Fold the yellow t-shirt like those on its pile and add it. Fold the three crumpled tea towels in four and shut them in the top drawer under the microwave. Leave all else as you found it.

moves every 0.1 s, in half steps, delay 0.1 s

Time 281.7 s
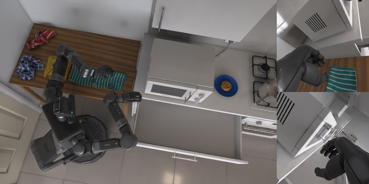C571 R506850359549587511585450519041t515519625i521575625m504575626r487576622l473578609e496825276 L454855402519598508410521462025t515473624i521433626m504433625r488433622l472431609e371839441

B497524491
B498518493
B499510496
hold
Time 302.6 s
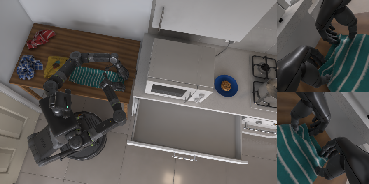C571 R471914399499600500595501530035t514521624i521572625m504571625r487572622l473574609e479854319 L478915425500600501427499569034t515478624i521429625m504428625r487428621l473426609e386870443

R495506496 L497502500i500505500m500504500
R495506496t500506500i500496500m500495500r500494500l500495500 L496502502t500495500m500504500r500505500l500505500
R494506495t500506500i500496500m500495500r500494500l500495500 L495502504t500495500i500505500m500504500r500505500l500505500
Rt501506500i500496500m500495500r500494500l500495500 L493502502t500495500i500505500m500504500r500505500l500505500
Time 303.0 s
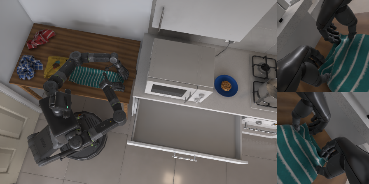C571 R470914399499600500595501530027t514525625i521569625m504566625r487566622l473569609e479854319 L477914425500600500427500569027t515474624i521433625m504433625r487433621l473432609e385870443

R495506494t501506500i500495500m500495500r500494500l500495500 L493502502t500495500i500506500m500504500r500505500l500505500
R494506495t501506500i500495500m500495500r500494500l500495500 L495502504t500495500i500506500m500504500r500505500l500505500
R494506495t500507500i500495500m500495500r500494500l500495500 L495502504t500495500i500507500m500504500r500505500l500505500
R494508495t500507499i500494500m500495500r500494500l500495500 L494502505t500495500i500507499m500504500r500505500l500505500
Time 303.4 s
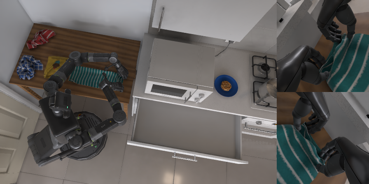C571 R469914399499600500595501530017t515530625i521564626m504560625r487558622l473562609e479854319 L477914426500600500427500569017t515469625i521437626m504438625r487440622l473438609e384870443

R495508494t501508499i500494500m500495500r500494500l500495500 L494502505t500495500i500508499m500505500r500505500l500505500
R495508494t501503499i500494500m500495500r500494500l500495500 L494502505t500495500i500508499m500505500r500505500l500505500
R495508494i500492500m500494500r500494499l500495500 L495502504t500494499m500505500r500505500l500505500
R492508494i499497499m500494500l500495500 L495502504t500494499i499507499m500505500r500505500l500505500
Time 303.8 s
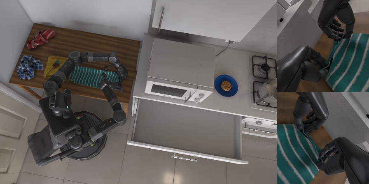C571 R469914398499600500595500530006t515535625i522561626m504554626r487551622l473556609e479855319 L476914427500600500427500569005t515463625i522443626m504443625r487446622l473444609e384870444

R490508493t500501500i499496499m500496500l500495500 L495502504t500494500i499508499m500505500r500505500l500505500
R489508492t501516495i499487495m500497497l500496500 L494502505m500505500r500504500
R490508493t503529488i499480492m501494495 L494504505t500493500i500507498m500506500
Rt505536481i498476489m501491494 Lt501490496i499508497m500503498
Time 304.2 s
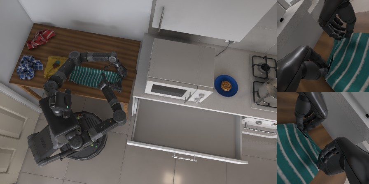C571 R468914398500600501595500530001t515537624i521557626m504549626r487547621l473550609e479855319 L475914427500600500427500569000t515460626i521446627m504447626r487452622l473450609e383870444

Lt502475489i498516494m500507496
Lt504460480i497524488m501513493
Lt506457478i497526487
hold
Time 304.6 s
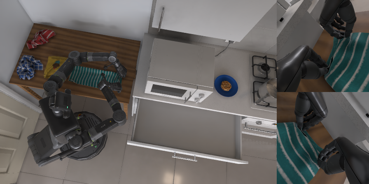C571 R467914398500600500595500530000t516540623i521555625m506552626r487547621l473549609e479855320 L475914428500600500427500569000t515459625i521447626m506448626r487453622l473451609e383870444

L497504500
R495504496
R495498496 L496496499
R495490496 L496488499
R495480496 L494478501
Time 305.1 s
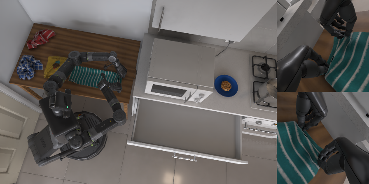C571 R467914398500600500595501530000t516540623i521555625m506552626r487547621l473549609e479855320 L475914428500600500427500569000t516457625i523447627m509448626r487453622l473451609e383870444

R495470496e500480500 L496468499
R495464496e500476500 L496464499
R495464496 L497464498
R495466496 L497466500
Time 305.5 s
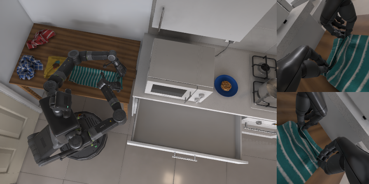C571 R466909398499600500595501530000t516540623i521554625m506552626r487547621l473549609e479851320 L474909428500600501427499569000t516457625i523447627m509448626r487453622l473451609e382867445

R497470498 L497468500
R497472498 L496472499
R497476498 L497476498
R498484496 L498484499
